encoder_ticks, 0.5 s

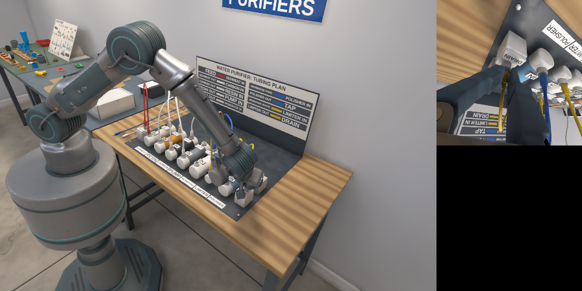R joints 49 46 94 47 49 -115, 526 -363 89, 43 34 -83, -53 84 7, 10. Torso joints 187. Base. Camera 56 -876 727, 46 68 -57, 84 -54 4
2607,2577,3114,2584,2606,742,10,187,0,0,2048

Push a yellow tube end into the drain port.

2605,2593,3109,2583,2597,741,0,186,0,0,2048
